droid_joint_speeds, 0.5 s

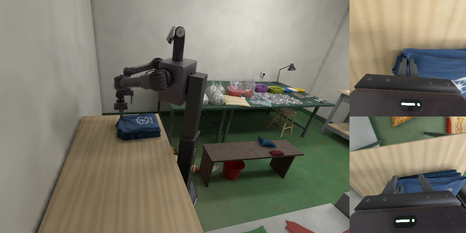R joints 86 22 -106 61 -70 17 6, 567 -135 156, -11 18 -98, -82 -57 -1, 59. L joints 75 -3 -106 46 -69 1 84, 538 -9 81, -3 -2 -100, -83 -55 4, 6. Torso joints 851. Base. Camera -385 1122 852, 31 -83 -46, -91 -39 9

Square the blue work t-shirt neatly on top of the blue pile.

[0.00, 0.00, 0.00, 0.00, 0.00, 0.00, 0.00, 0.47, 0.00, 0.01, 0.01, 0.03, 0.00, -0.01, 0.02, 0.95, 0.000, 0.000, 0.000, 0.000]
